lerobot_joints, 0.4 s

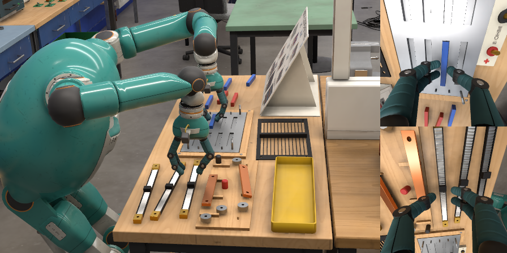R joints 118 107 -83 114 -71 92 37, 417 -394 61, -7 1 -100, -100 6 7, 28, tips 0 -24 145, 12 22 147, -12 22 147. L joints 122 49 -76 110 -83 89 -96, 452 31 32, 6 0 -100, -100 7 -6, 11, tips 0 14 145, 12 -14 147, -12 -14 147. Torso joints 364. Base. Camera 575 -1830 779, -10 92 -39, 100 8 -6
{"right_j1.pos": 117.8, "right_j2.pos": 106.6, "right_j3.pos": -82.5, "right_j4.pos": 113.7, "right_j5.pos": -71.1, "right_j6.pos": 92.1, "right_j7.pos": 36.6, "right_grip.pos": 23, "right_thumb_x.pos": 0.0, "right_thumb_y.pos": -23.6, "right_thumb_z.pos": 145.4, "right_index_x.pos": 11.5, "right_index_y.pos": 21.9, "right_index_z.pos": 146.8, "right_middle_x.pos": -11.5, "right_middle_y.pos": 21.9, "right_middle_z.pos": 146.8, "left_j1.pos": 122.3, "left_j2.pos": 49.4, "left_j3.pos": -76.0, "left_j4.pos": 109.7, "left_j5.pos": -82.7, "left_j6.pos": 88.8, "left_j7.pos": -96.5, "left_grip.pos": 9, "left_thumb_x.pos": 0.0, "left_thumb_y.pos": 14.5, "left_thumb_z.pos": 144.9, "left_index_x.pos": 11.5, "left_index_y.pos": -14.0, "left_index_z.pos": 146.6, "left_middle_x.pos": -11.5, "left_middle_y.pos": -14.1, "left_middle_z.pos": 146.8, "t1.pos": 363.6, "forward.pos": 0.0, "left.pos": 0.0, "turn_left.pos": 0.0}

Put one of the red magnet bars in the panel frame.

{"right_j1.pos": 117.4, "right_j2.pos": 106.4, "right_j3.pos": -82.9, "right_j4.pos": 113.7, "right_j5.pos": -71.3, "right_j6.pos": 91.6, "right_j7.pos": 36.6, "right_grip.pos": 23, "right_thumb_x.pos": 0.0, "right_thumb_y.pos": -23.9, "right_thumb_z.pos": 145.4, "right_index_x.pos": 11.5, "right_index_y.pos": 22.3, "right_index_z.pos": 146.9, "right_middle_x.pos": -11.5, "right_middle_y.pos": 22.3, "right_middle_z.pos": 146.9, "left_j1.pos": 123.6, "left_j2.pos": 57.2, "left_j3.pos": -73.2, "left_j4.pos": 109.4, "left_j5.pos": -78.1, "left_j6.pos": 92.3, "left_j7.pos": -104.4, "left_grip.pos": 13, "left_thumb_x.pos": 0.0, "left_thumb_y.pos": 16.5, "left_thumb_z.pos": 144.9, "left_index_x.pos": 11.5, "left_index_y.pos": -17.0, "left_index_z.pos": 146.6, "left_middle_x.pos": -11.5, "left_middle_y.pos": -17.1, "left_middle_z.pos": 146.8, "t1.pos": 366.8, "forward.pos": 0.1, "left.pos": 0.0, "turn_left.pos": 0.0}
